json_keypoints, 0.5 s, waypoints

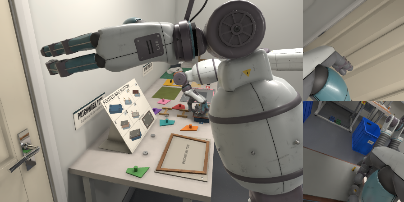R 685 -567 48, 0 0 -100, -95 31 0, 14, tips 24 34 133, 26 83 135, 9 54 93. L 839 365 588, 89 -45 -9, -43 -88 19, 119, tips 21 14 152, 30 -130 154, 6 -130 154. Base. Camera 608 736 636, 26 -89 -36, -96 -28 -1
{"right": {"points": [685.0, -566.3, 168.0, 700.8, -572.0, 47.9, 668.3, -561.5, 48.0], "thumb": [24.4, 33.8, 133.2], "index": [26.0, 82.5, 134.7], "middle": [8.8, 54.1, 93.1]}, "left": {"points": [732.3, 419.6, 598.6, 808.9, 304.1, 601.4, 868.6, 426.6, 574.5], "thumb": [21.4, 13.5, 151.9], "index": [29.9, -129.6, 153.6], "middle": [5.8, -130.1, 154.5]}, "base": [0.0, 0.0, 0.000]}

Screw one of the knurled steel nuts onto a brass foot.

{"right": {"points": [685.4, -565.5, 168.3, 698.8, -571.3, 48.3, 671.0, -561.7, 48.3], "thumb": [24.4, 34.0, 133.3], "index": [27.0, 75.6, 135.1], "middle": [8.8, 54.1, 93.2]}, "left": {"points": [732.5, 420.1, 598.3, 809.1, 304.6, 601.2, 868.8, 427.1, 574.2], "thumb": [21.3, 13.5, 151.9], "index": [29.9, -129.5, 153.6], "middle": [5.8, -130.0, 154.5]}}
